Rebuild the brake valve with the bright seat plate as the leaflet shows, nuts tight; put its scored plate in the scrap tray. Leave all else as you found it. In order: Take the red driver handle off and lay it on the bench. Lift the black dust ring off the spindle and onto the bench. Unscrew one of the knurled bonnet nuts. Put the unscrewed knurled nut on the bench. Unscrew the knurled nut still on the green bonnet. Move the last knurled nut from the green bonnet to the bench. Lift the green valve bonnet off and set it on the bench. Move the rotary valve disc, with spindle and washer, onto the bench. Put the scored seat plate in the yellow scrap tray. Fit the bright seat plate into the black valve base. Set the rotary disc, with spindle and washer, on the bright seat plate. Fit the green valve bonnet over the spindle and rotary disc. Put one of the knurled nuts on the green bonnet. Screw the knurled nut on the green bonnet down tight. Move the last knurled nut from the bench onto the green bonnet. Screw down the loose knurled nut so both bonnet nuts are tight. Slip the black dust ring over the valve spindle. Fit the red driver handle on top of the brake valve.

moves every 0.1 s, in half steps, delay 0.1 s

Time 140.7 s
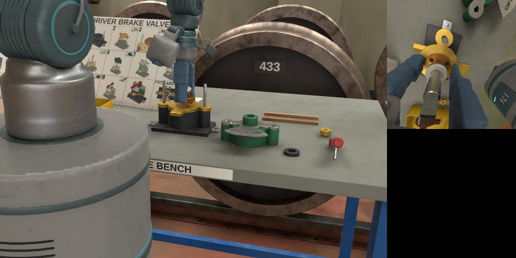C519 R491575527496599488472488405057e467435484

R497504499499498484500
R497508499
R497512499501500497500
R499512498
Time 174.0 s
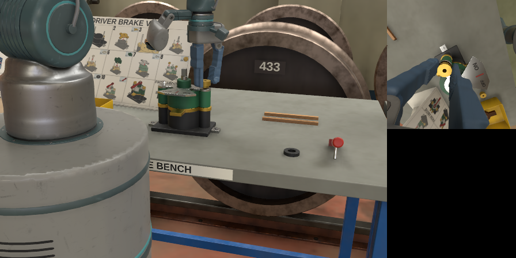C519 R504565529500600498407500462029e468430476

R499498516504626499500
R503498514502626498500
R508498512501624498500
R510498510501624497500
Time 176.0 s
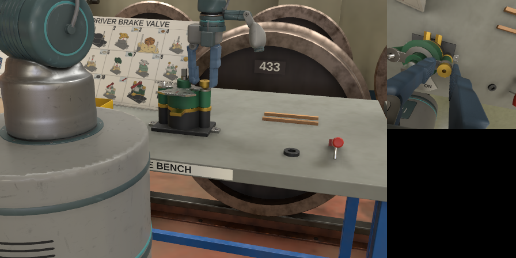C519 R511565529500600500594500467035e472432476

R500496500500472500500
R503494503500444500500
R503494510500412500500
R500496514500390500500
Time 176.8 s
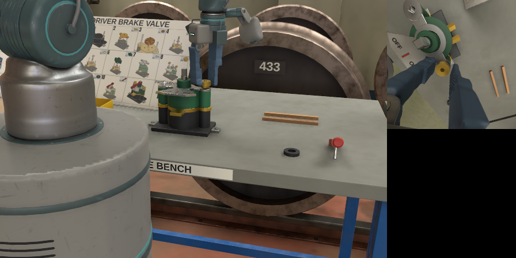C519 R511565533499600499579501561035e472433478

R481496505500376500500
R479496502501376502500
R479498497501374502500
R480498493500374500500
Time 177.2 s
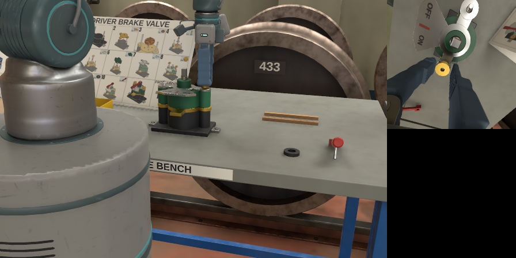C519 R508565535500600499515501599035e470433479

R482498488500376500500
R482498486500376500500
R486498482500376500500
R490496482500376500500
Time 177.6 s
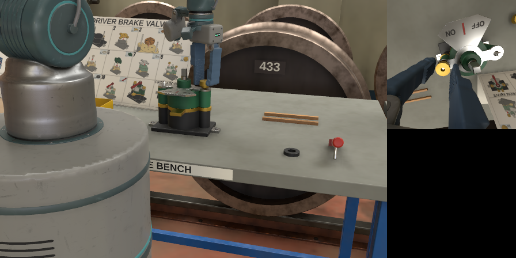C519 R504565533500600499425501567035e468432478

R493496479500376500500
R498498480500376500500
R502498478498376500500
R507498481498376500500
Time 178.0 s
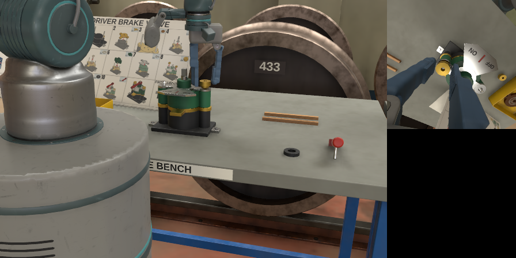C519 R503565530500600500401501485035e467430476

R511496483498376499500
R513496484498376499500
R514496489499376499500
R516498492500376500500
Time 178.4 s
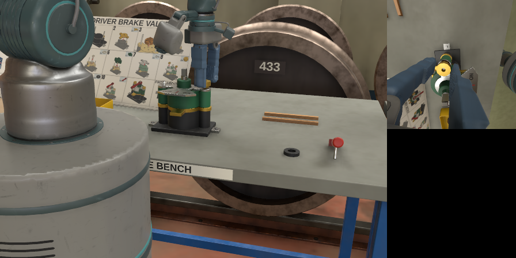C519 R505565526500600500448500415035e468429474

R516498499500376500500
R517498504500378498500
R511500507500396498500
R504500508501422498481
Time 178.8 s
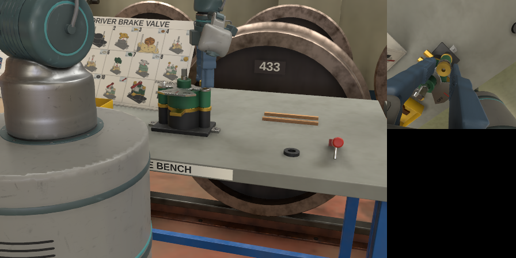C519 R509565526500600500531500405035e470430474

R500500504501458498500
R499498502501484498500
hold
hold
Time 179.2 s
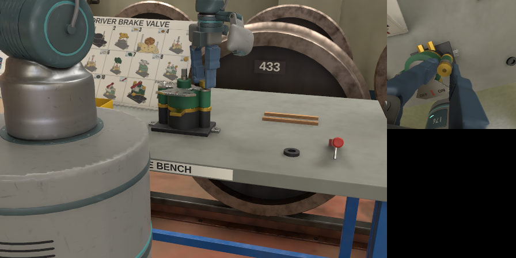C519 R509565527500600500564500423029e471431475

hold
hold
hold
R496498499502528501500
R493498496502558501500
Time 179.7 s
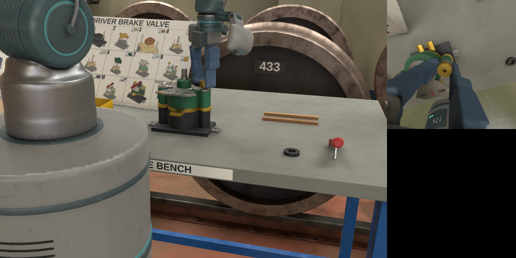C519 R509565527500600500563500422029e471431475

R488498496502592501500
R486498497502612501500
R483498500502624501500
R484498502502626500500
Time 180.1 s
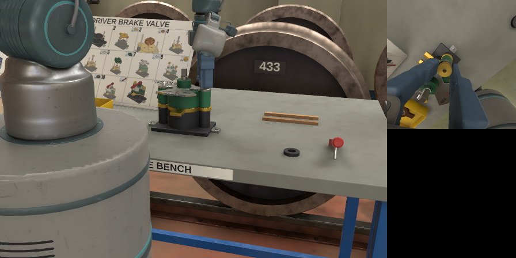C519 R507565526500600499503499400029e470430475

R484498505502626500500
R486498509502626499500
R488498511503626501500
R491498514503626500500
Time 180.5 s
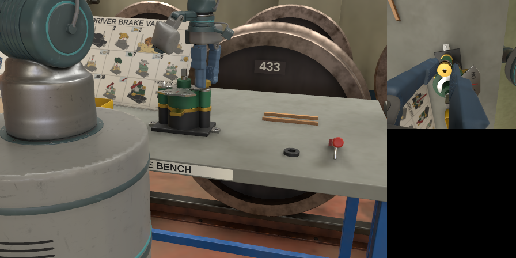C519 R504565528501600498425499434029e468430475

R494498515503626500500
R498498514503626499500
R502498514502626498500
R505498514502626498500
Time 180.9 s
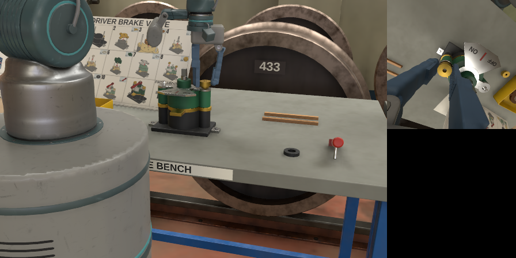C519 R504565531499600498401500515029e468431477

R508498512501626498500
R510498511501626497500
R511498507500626497500
R512498504500626497500
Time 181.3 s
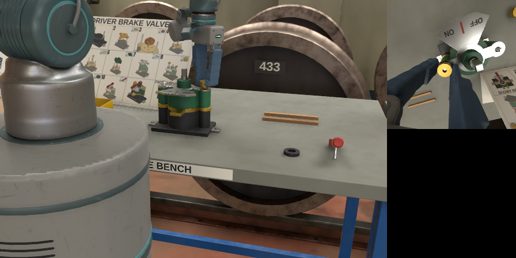C519 R505565533498600499449500586029e469432478

R513498501499624497500
R513498498500624498500
R512498494500624498500
R510498491500624498500
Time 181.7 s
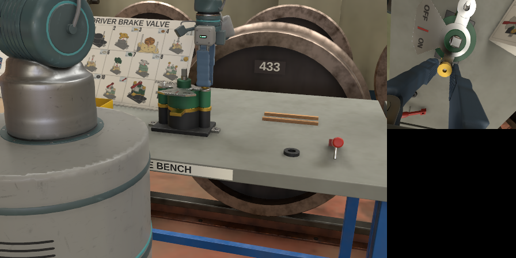C519 R508565534499600500534500594029e471433479

R508498489499624498500
R507498487499624498500
R504498485498624499500
R501498485500622500500
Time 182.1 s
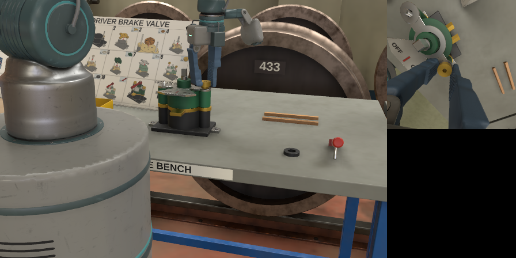C519 R511565531500600501594500534029e472433477

R497498487500604502500
R496498490500578502510
R497496494498544502506
hold
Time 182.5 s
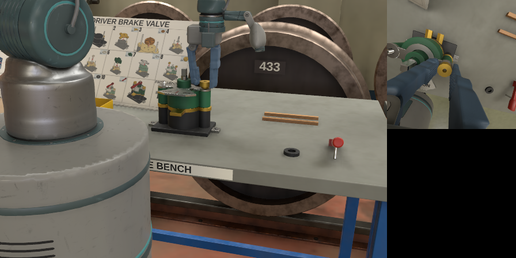C519 R511565529500600501595500469029e471432476

hold
R496498501500494500500
R500496500500472500500
R504496505500444500500
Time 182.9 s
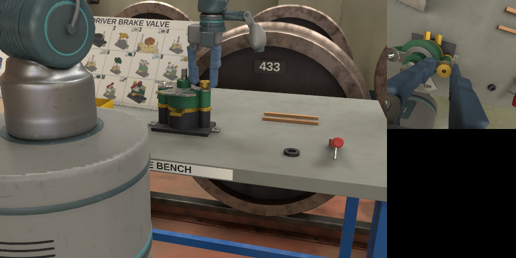C519 R511565529500600500595500469035e472432476

R503496510500412500500
R500498514500390500500
R494496516500378500500
R488496516502376500500
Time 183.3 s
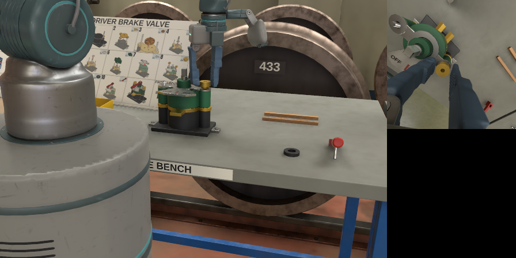C519 R512565532499600500595501532035e472433478

R483496512503376499500
R483498509501376498500
R480496504500374500500
R479498502500374500500
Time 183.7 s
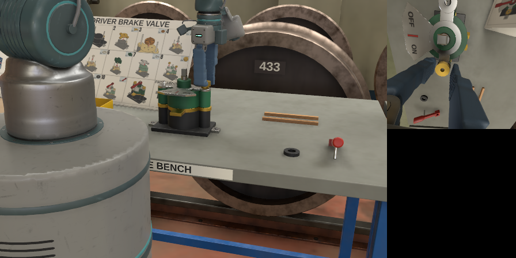C519 R509565535500600500536500593035e471433479

R479496497500376500500
R480498493500376500500
R482496488500376500500
R482498486500376500500
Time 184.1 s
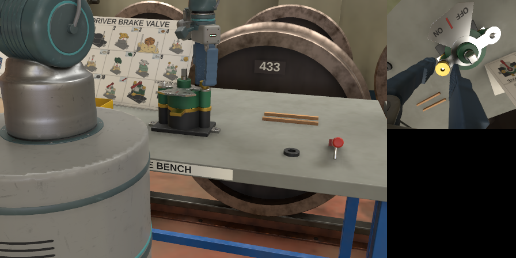C519 R505565534500600499451501587035e469432479

R486498482500376500500
R490498482499376501500
R495498480498376501500
R498496480500376500500
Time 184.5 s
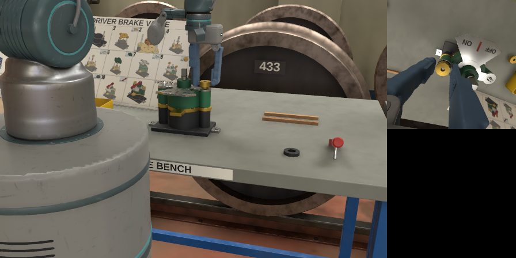C519 R503565531500600500402500518035e467431477

R502496478500376500500
R505498479498376500500
R511498483498376499500
R513498487498376499500
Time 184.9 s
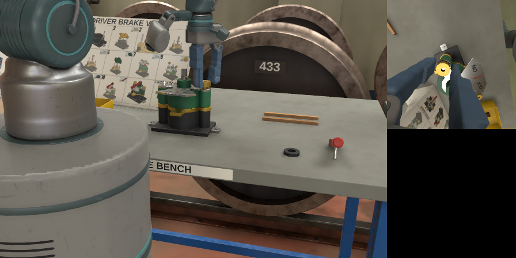C519 R504565527500600500423500436035e468430475

R514496489500376500500
R516498492500376500500
R516498499499374498500
R517498504500378498500
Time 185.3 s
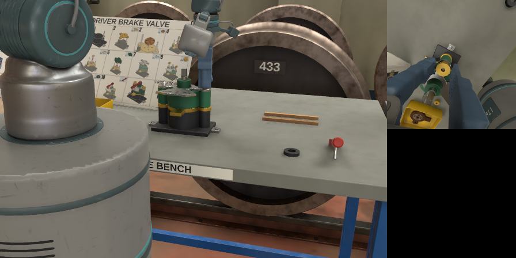C519 R507565526499600500500500400035e469430474

R509498507500398498500
R504500506501422498481
R500500504501456498500
hold
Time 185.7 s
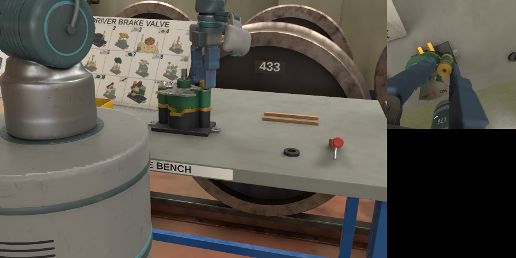C519 R509565527500600500562500421032e471431475

R499498502
hold
hold
R496498499502528501500
R493498496502558501500
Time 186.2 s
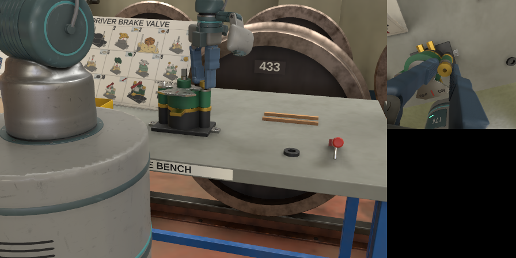C519 R509565527500600500564500423029e471431475

R490498497502590501500
R486498497502610501500
R485498501502622501500
R483498504502626500500
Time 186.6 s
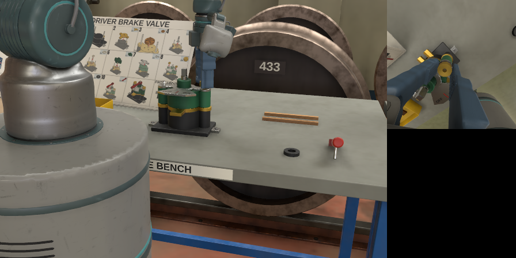C519 R508565527500600500515500401029e470431475

R484498505502626500500
R486498508502626499500
R490498510503626501500
R492498512503624500500
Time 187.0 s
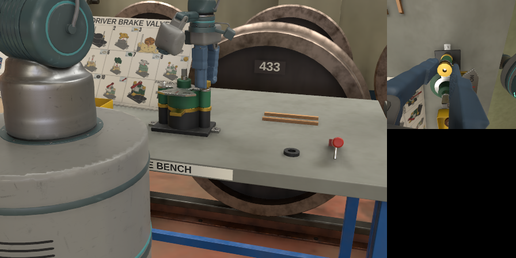C519 R505565527501600499434500425029e468430476

R495498514503624500500
R496498514503622499500
R500498512502604498500
R500498508502580498500
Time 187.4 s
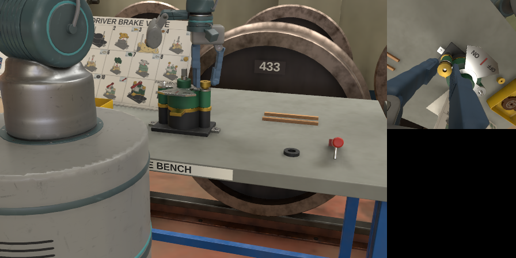C519 R504565530500600498400500491029e468431477

R501498506502556498500
R501498504501542497500
R502498504501542497500
R502498504501550497500
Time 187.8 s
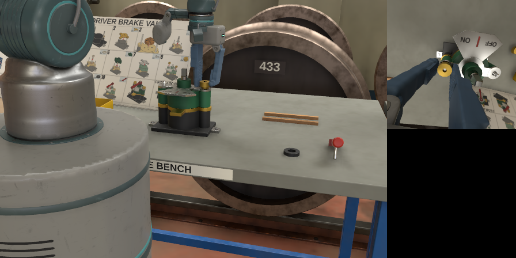C519 R504565532499600499411500545029e469432478

R502498503502556499500
R502498503502556499500
R503498503501556499500
R503498503501554499500
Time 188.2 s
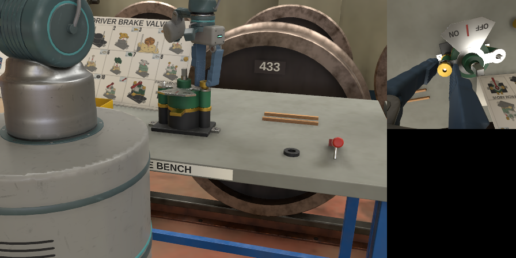C519 R505565533499600499434500575029e469432478

R502498501501546498500
R502498501501536498500
R500498500501520498500
hold
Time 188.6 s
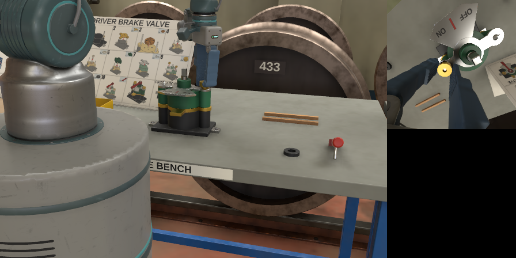C519 R506565533499600500461500592029e470433479

hold
R496498499500500500510
R496498499500500500507
hold
hold
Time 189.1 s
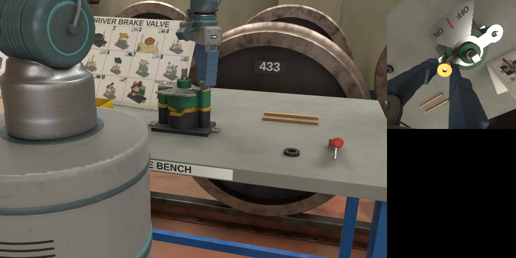C519 R506566534500600500464500593031e469433479

R499494497
R498478499
R497458501
R497432501
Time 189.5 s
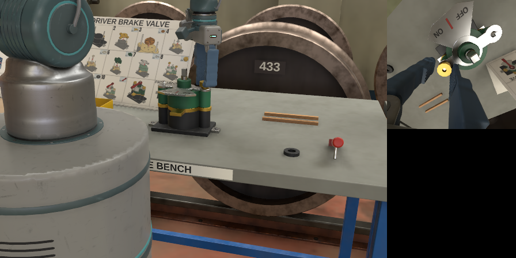C519 R506564534499600500464500593036e469432478

R496416499
R488422498
R475444497500496500509
R456474498498476499500
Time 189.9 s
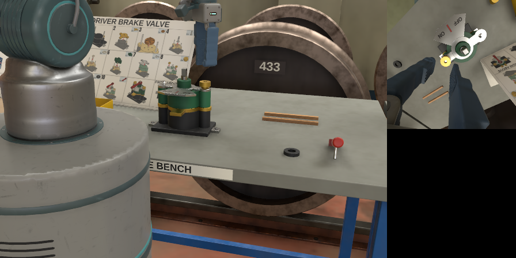C519 R505550534500600500464500593036e464427471

R437496497498452499500
R414514496500436500500
R396520495500428500500
R386524495500426500500
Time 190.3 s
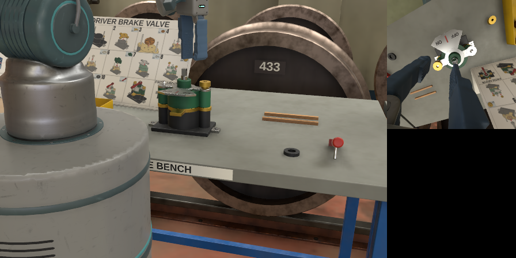C519 R496548534500600499445501583045e458424469

R384524495499426501500
R387526494500426503500
R389526496499426503500
R392528496501424502500
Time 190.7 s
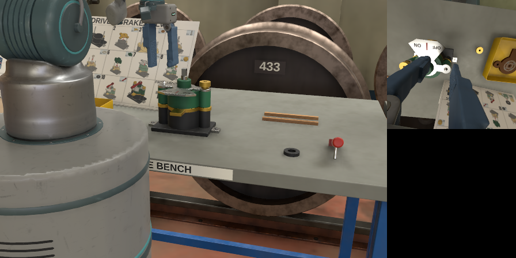C519 R471554533501600499408501539045e449422469

R399530496501422502500
R413536495500422502500
R428544497500430502500
R438560497500456502500
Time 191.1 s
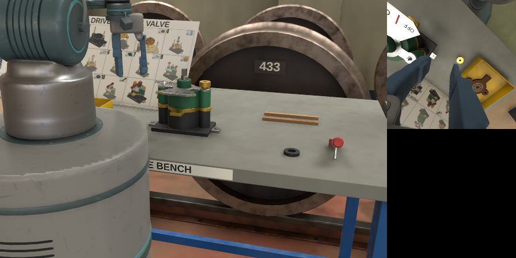C519 R451560533501600500401501485045e442423472

R447574498
R461586497
R475586497
R488572498502500501500
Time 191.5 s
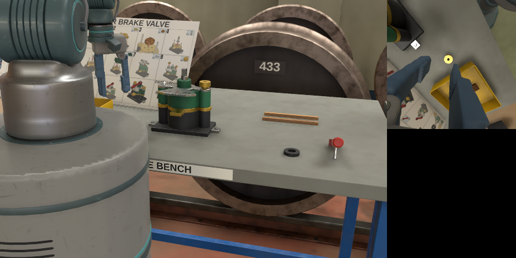C519 R440575532501600499406501466045e438429483

R494552498
R499526497
hold
hold
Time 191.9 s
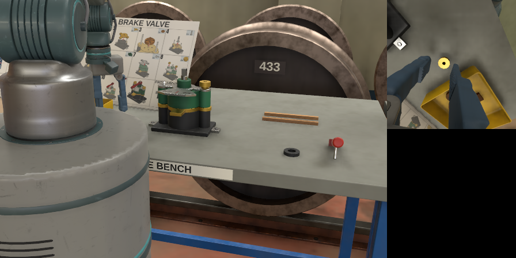C519 R438587532501600500406501466045e437436493

hold
R501498498
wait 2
R503498497
hold
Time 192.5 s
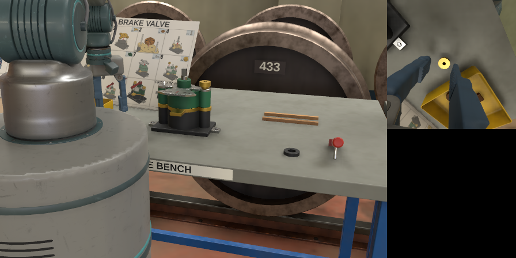C519 R439587532501600500406501466045e438435493

hold
hold
R500518500499500502500
R500536500499502502500
R500542500
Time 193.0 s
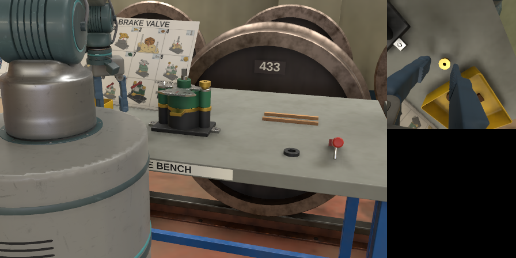C519 R439587532500600500406500466045e438436494

R500532500
R503518499
R504508499500500500471
R504500499
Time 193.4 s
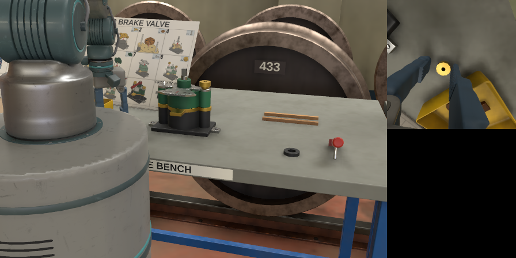C519 R439595533500600499406500467045e438441499

hold
hold
hold
hold
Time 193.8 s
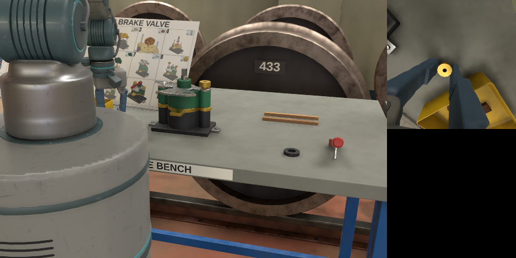C519 R440595533500600499406500467029e439442500

R500494500
R501476498
R503452499
R513422498
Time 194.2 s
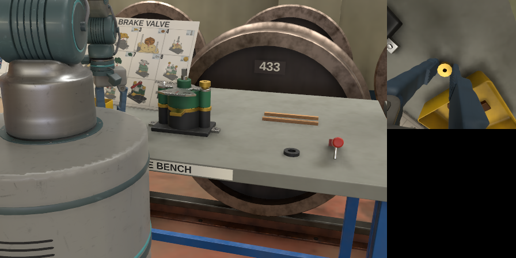C519 R440593533500600499406500467028e439441499

R526406498500496500500
R538410500500470500500
R548430502500442500500
R560444502498422499500
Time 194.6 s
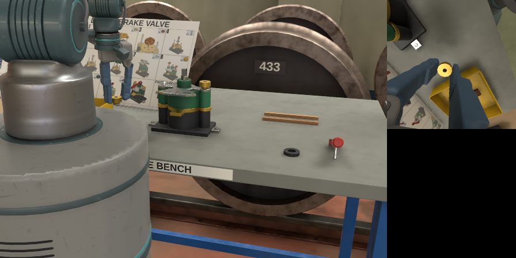C519 R444577533500600500408500460028e441431486

R572446503498414499500
R582446504500410497500
R586446502500408497500
R588446502501408497500
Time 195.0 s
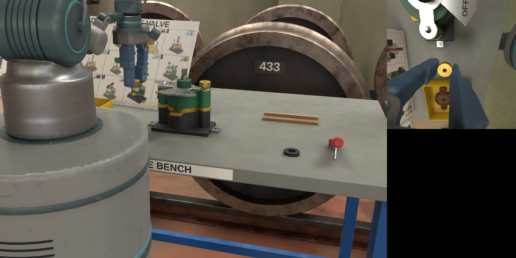C519 R460565534499600500452499412028e447426478

R586446501499410498500
R575452503499420498500
R560464502500434498500
R540488502500456498500
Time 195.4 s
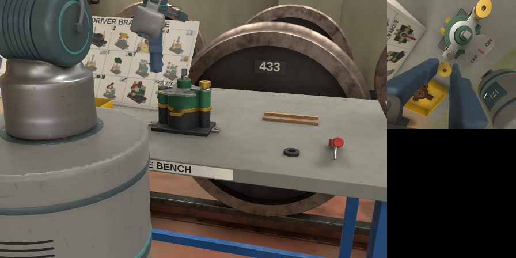C519 R476556535499600500510500401028e452424472

R522508499500478498500
R509528498
R500536498
R499526498
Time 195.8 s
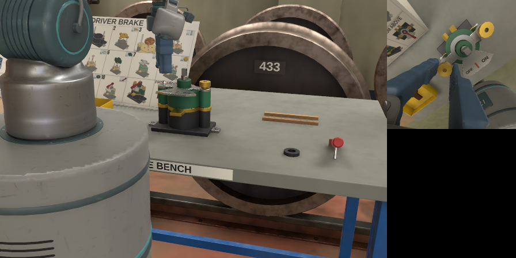C519 R481558535500600499525499403028e455425473

hold
hold
R497496497
hold
